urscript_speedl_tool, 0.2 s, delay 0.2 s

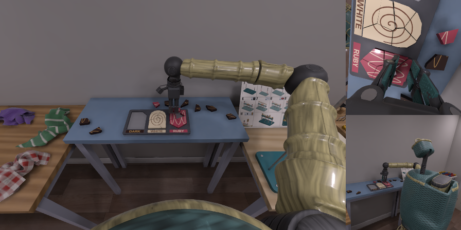R 4 508 587, -1 100 -1, -1 1 100, 32. Head -16 44. Camera 566, 0 69 72, 100 0 0

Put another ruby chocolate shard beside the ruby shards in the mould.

speedl(in_tool([-0.001, 0.001, 0.014, 0.00, 0.00, 0.00]), a=5)
rq_move(193)
set_head([0.00, 0.00])
